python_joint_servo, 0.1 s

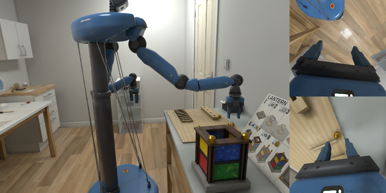R joints 44 42 55 0 -98 87, 507 -624 79, 0 0 -100, 75 -66 0, 46. L joints 9 -25 134 0 -109 -9, 271 244 41, 0 0 -100, 0 100 0, 94. Torso joints 726. Base. Camera -539 -1325 512, 49 84 -24, 85 -52 -5
right.servo_j([0.764, 0.741, 0.962, 0.003, -1.705, 1.525])
right.gripper.move(0.046)
left.servo_j([0.150, -0.436, 2.339, 0.001, -1.901, -0.154])
left.gripper.move(0.094)
torso.move(0.726)
base.move(0.000, 0.000, 0.000)

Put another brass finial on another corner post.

right.servo_j([0.746, 0.747, 0.903, 0.002, -1.652, 1.476])
